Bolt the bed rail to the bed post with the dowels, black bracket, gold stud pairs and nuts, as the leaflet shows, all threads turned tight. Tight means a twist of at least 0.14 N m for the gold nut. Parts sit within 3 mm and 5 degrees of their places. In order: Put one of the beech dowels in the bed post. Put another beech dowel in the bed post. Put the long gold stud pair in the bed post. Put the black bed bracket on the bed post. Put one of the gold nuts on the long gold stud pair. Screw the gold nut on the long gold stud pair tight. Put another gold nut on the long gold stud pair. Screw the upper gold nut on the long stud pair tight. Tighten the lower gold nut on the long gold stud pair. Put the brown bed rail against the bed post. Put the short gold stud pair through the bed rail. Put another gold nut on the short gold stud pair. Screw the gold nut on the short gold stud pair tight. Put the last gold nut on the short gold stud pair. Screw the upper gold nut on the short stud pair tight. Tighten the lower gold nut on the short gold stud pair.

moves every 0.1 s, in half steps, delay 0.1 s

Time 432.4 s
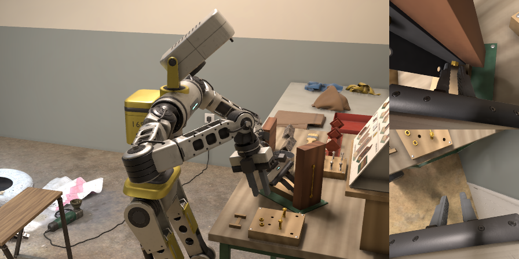C519 R545655553530595493585470456024e464622532 L593699645572566478433558453015e556662729

L506500496500500500492
hold
hold
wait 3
L504502500525502465500
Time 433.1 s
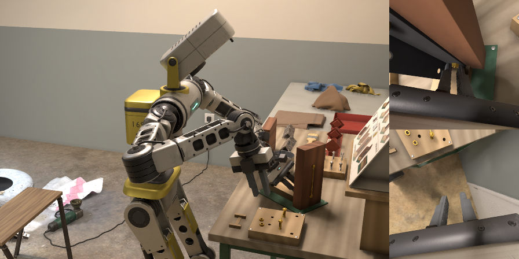C519 R545655553530595493585470456024e464622532 L594699645572566479434558453012e556662729

L506500500543502436500
L504498498534502451500e502506454
L502500498515502481500
L504500498504502496500
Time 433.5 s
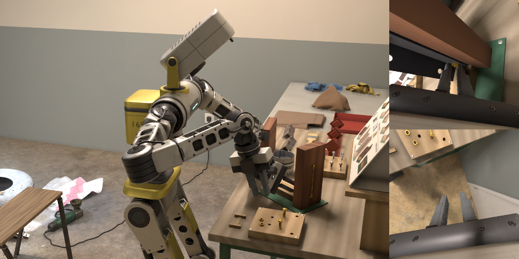C519 R545655553530595493585470456024e464622532 L594699645589544490455584468012e556664721

hold
L512504500498500502508
L510504498489500516500
L508502496479498533500
